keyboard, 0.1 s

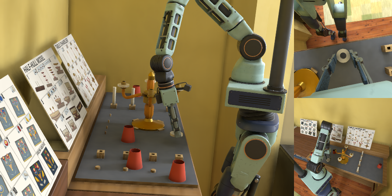R 152 545 1588, 28 96 3, 9 1 -100, 49. Base. Camera 1418, 2 26 97, 100 -6 0

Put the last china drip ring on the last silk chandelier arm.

> a5 r19 w6 e1 x10
